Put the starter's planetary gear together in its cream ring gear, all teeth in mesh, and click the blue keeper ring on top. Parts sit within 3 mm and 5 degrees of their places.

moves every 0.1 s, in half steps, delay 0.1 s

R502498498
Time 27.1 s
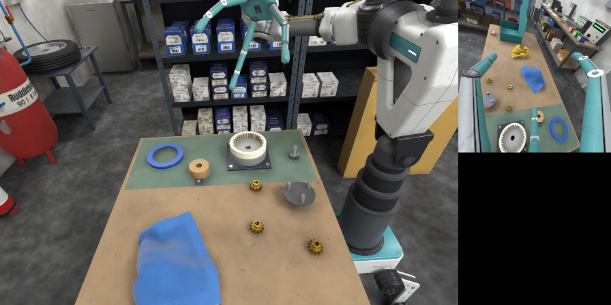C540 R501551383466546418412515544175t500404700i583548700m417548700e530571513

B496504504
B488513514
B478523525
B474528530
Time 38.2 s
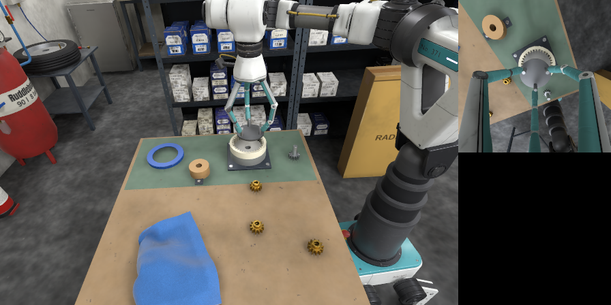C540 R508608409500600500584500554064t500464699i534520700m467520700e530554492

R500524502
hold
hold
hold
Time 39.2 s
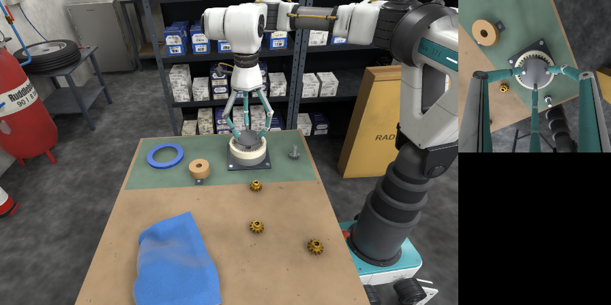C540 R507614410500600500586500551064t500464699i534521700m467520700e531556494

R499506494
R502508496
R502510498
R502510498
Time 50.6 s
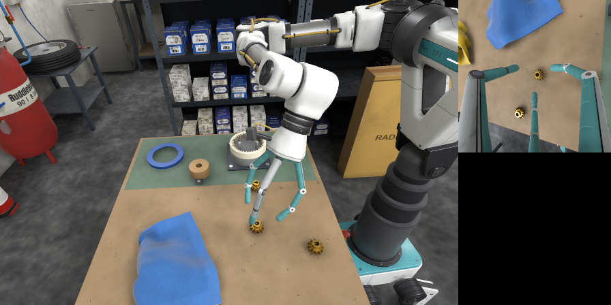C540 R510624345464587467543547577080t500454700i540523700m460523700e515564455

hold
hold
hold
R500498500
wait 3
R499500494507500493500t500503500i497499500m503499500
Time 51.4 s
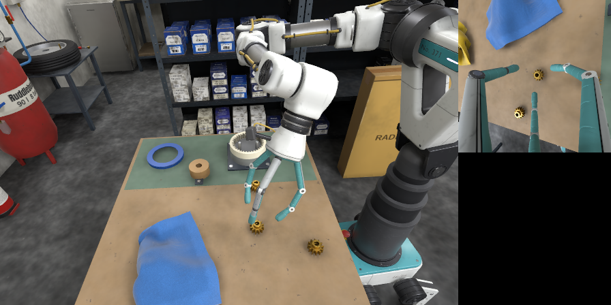C540 R510624345464587467543547577080t500454700i540523700m460523700e515564455

R495502492515500485500t500508500i493496500m508496500
R491504487522500478500t500512500i490494500m511494500
R489506485526500472500t500512500i490494500m511494500
R489508485527500469500t500512500i489494500m511493500
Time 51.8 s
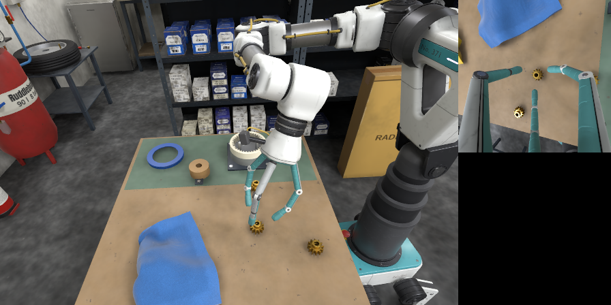C540 R509625344472592474546537581060t500464700i532519700m468518700e515563451

R489508487529500469500t500513500i489494500m511493500
R491510487529500469500t500506500i494496500m505497500
R493510489529500469500t500507498i492495498m508495497
R495514490524500474500t500503500i498499500m503499500
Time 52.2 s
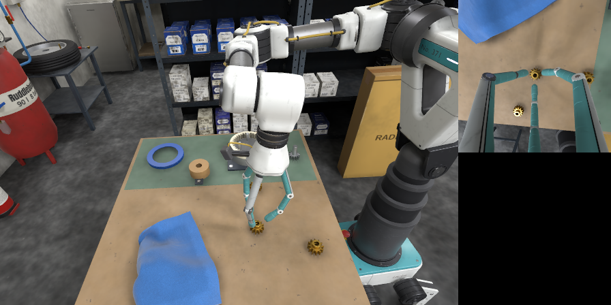C540 R508628343489599490551514585035t500477700i521512700m479512700e514562441

R497518492518500480500t500504499i496498499m505497499
R500522496t500510497i488493496m512493496
R500522498t500501500i498499500m502499500
R502518498t500497502i502501502m496502502
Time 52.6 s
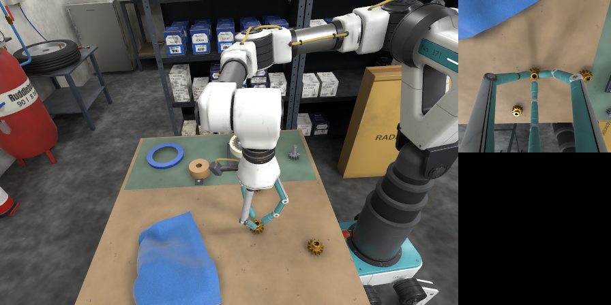C540 R508631343500600500552500586013t500486697i512507697m490506697e514563432

R502512498
hold
hold
hold
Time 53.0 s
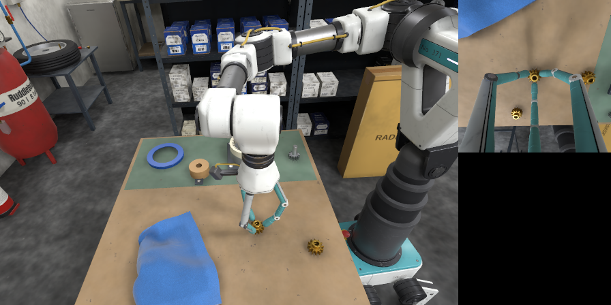C540 R508633343500600500552500586026t500480700i516510700m483510700e514564432

hold
Rt500506500i495497500m505497500
hold
Rt500506500i495497500m505497500
Rt500503499i497498499m504498499
Rt500507497i491495496m509495496
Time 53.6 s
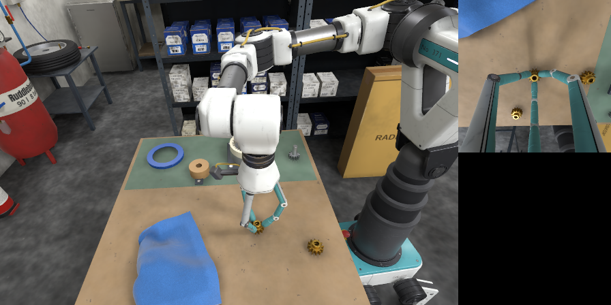C540 R508633343500600500552500586020t500484701i514508701m485508701e514564432

Rt500511495i486492494m514492494
R502494498t500513495i484491493m516491493
R502486498
R500470504
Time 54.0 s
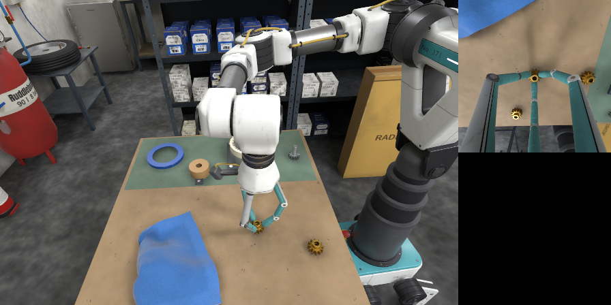C540 R508633343500600500552500586020t500485699i514509700m485508700e514564432

R501452514
R497436538500498500500
R494428571
R491428601
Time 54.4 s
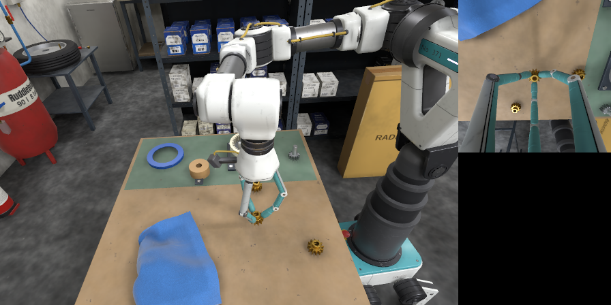C540 R507626346500600500551500586020t500485699i514509700m485508700e514561434

R489438620500498500500
R488448630500496500500
R488458634502496500500
R486466636502496500500
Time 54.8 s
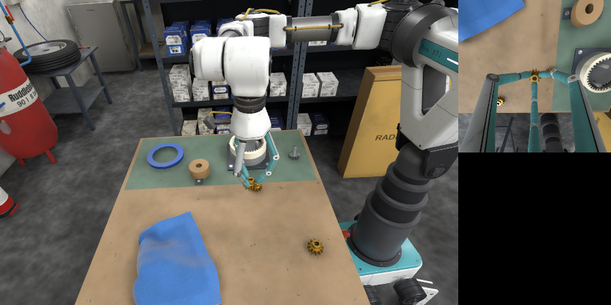C540 R505616366500600499550501587020t500485699i514509700m485508700e514557451

R486470638502496500500
R486478638
R486484638502496500500
R489492627
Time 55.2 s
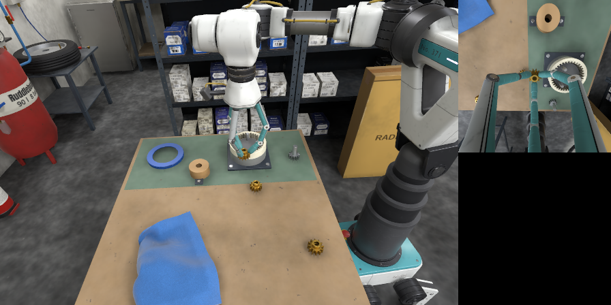C540 R502612389500600499548501587020t500485699i514509700m485508700e519555472

R492502607
R495510575e538504569
R496516541e524504540
R499516514
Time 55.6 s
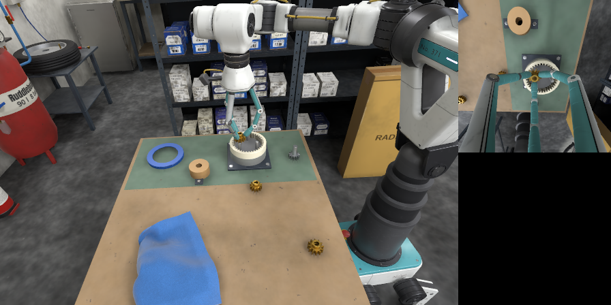C540 R500612406500600500547501588020t500485699i514509700m485508700e527556488

hold
hold
hold
hold
R502500498500496500500
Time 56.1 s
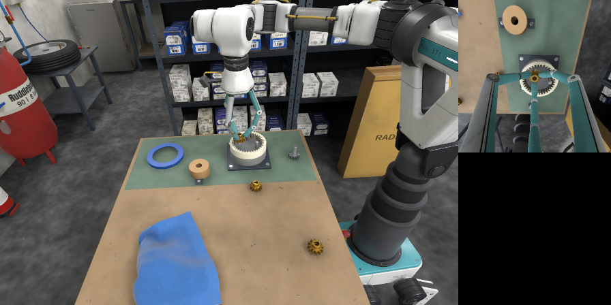C540 R500614407500600500547500588020t500485699i514509700m485508700e528556489

R502504498502490498500
R502508498502488498500
R502512498
R504512498
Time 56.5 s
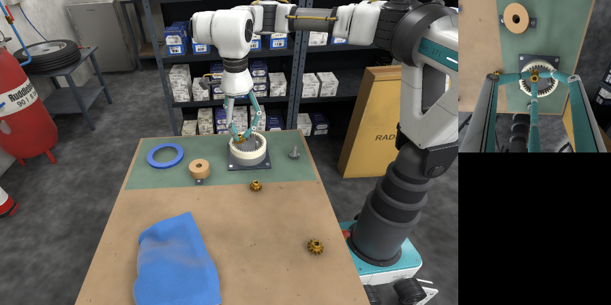C540 R500616407501600501543499590020t500485699i514509700m485508700e528556489

R504512498
R502512498
R502512498
R502512500
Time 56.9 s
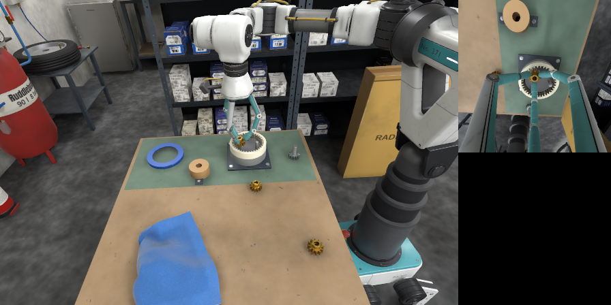C540 R500618407501600501542499591020t500485699i514509700m485508700e528558489

R502512500
R502512500
R502514498
R502514498
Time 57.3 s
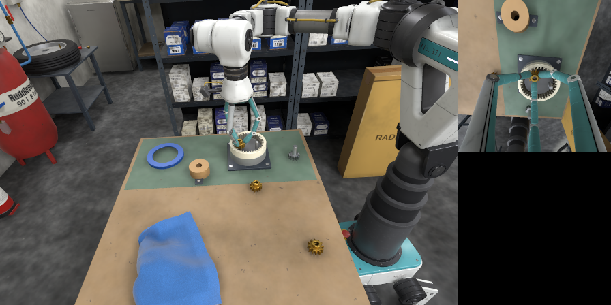C540 R500620407501600501542499591020t500485699i514509700m485508700e528559489

R502512498
R502508498
R502504498
hold
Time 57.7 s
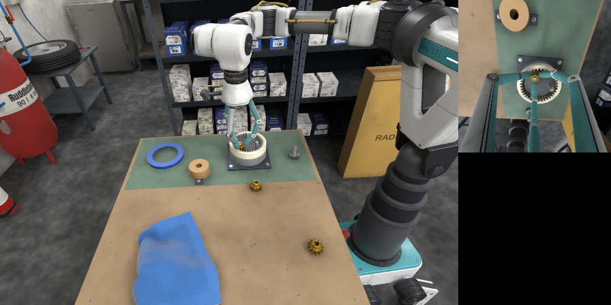C540 R500622407501600501542499591020t500485699i513509700m484508700e528560489

hold
Rt500510497i487491494m515492494
R504500500t500504499i493494497m508496497
Rt500497500i501499499m501500499
R502496500t500495501i504500500m498501500
R502486498t500495501i504501500m498502500
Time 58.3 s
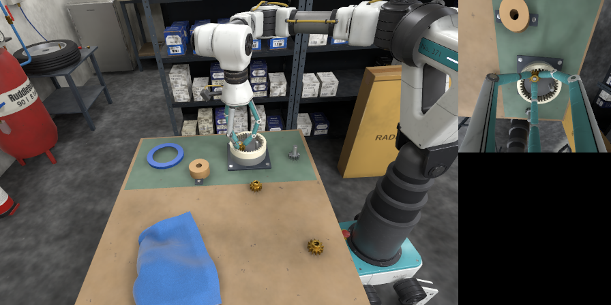C540 R500622407501600501542499591020t500485699i514509700m484508700e528560490

R503474494t500494501
R512462477i501501500
R524460456t500499500
R541468424496492504500t500501500
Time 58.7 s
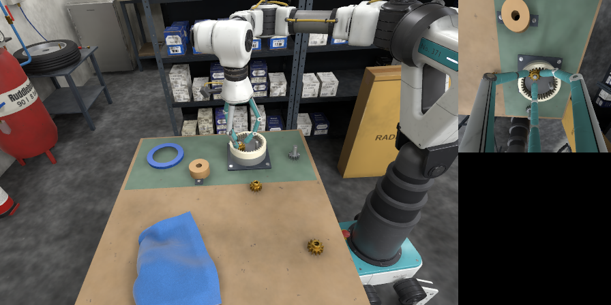C540 R500620406501600501542499591028t500478700i517510700m483510700e528559489

R555482395491484511500t500502500
R565494378487478515500
R571502371484474520500
R573508371482470520500e472508432
